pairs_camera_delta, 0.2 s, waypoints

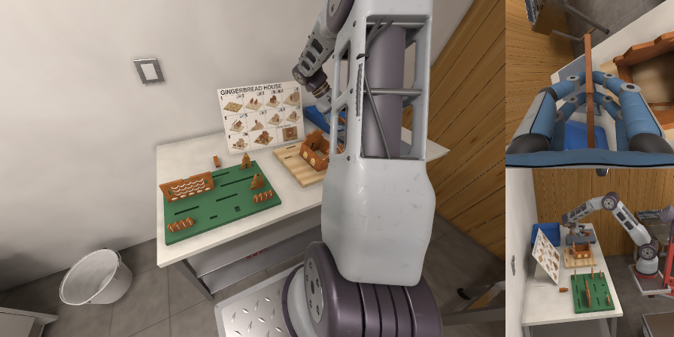R 362 -179 665, 69 67 29, -72 57 40, 3, tips 18 -10 147, 18 9 147, -18 10 147, -18 -9 146. Base. Camera 531, 0 -72 -69

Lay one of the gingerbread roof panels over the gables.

position x=-3 y=+27 z=+22 rotation rx=-6.8 ry=-0.7 rz=-5.5 grip=-3 thumb thumb_x=+0 thumb_y=+11 thumb_z=-5 index index_x=+0 index_y=-15 index_z=-7 middle middle_x=+0 middle_y=-13 middle_z=-6 ring ring_x=+0 ring_y=+14 ring_z=-6 | base forward=+0 left=+0 turn_left=+0.0
